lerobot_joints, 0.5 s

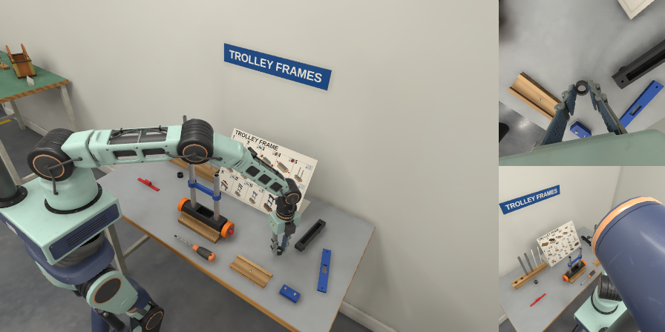R joints 55 77 10 56 -14 48 -103, 446 -490 52, 1 -1 -100, 86 -50 1, 28. Torso joints 436. Base. Camera -261 -759 974, 69 41 -60, 55 -83 6
{"j1.pos": 54.7, "j2.pos": 76.8, "j3.pos": 10.4, "j4.pos": 56.1, "j5.pos": -13.8, "j6.pos": 47.6, "j7.pos": -102.7, "grip.pos": 20, "t1.pos": 436.3, "forward.pos": 0.0, "left.pos": 0.0, "turn_left.pos": 0.0}

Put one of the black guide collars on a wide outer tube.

{"j1.pos": 54.2, "j2.pos": 53.6, "j3.pos": 11.2, "j4.pos": 83.1, "j5.pos": -12.9, "j6.pos": 44.3, "j7.pos": -97.9, "grip.pos": 12, "t1.pos": 436.2, "forward.pos": 0.0, "left.pos": 0.1, "turn_left.pos": 0.0}
